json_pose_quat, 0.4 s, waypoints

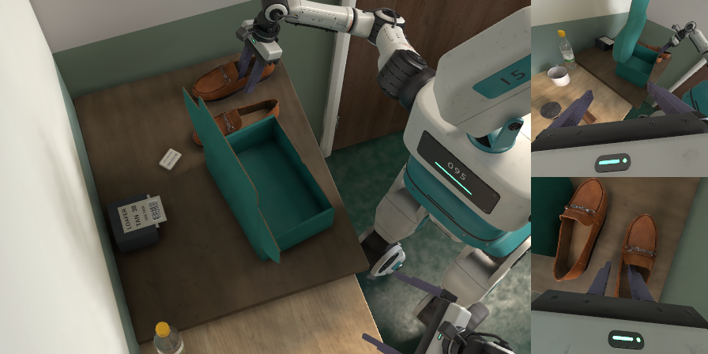R 189 -625 32, 39 -2 -92, -18 -98 -6, 40. L 428 90 254, 11 -84 -53, -90 -31 31, 128. Base. Camera 905 260 1722, -30 -34 -89, -75 67 0
{"right": {"position": [0.189, -0.625, 0.032], "rotation": [0.009, -0.975, 0.096, -0.199], "gripper": 0.040}, "left": {"position": [0.428, 0.090, 0.254], "rotation": [0.380, 0.753, -0.448, 0.298], "gripper": 0.128}, "base": [0.000, 0.000, 0.000]}

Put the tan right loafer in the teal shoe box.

{"right": {"rotation": [0.008, -0.975, 0.096, -0.200], "gripper": 0.000}, "base": [-0.001, 0.000, 0.000]}
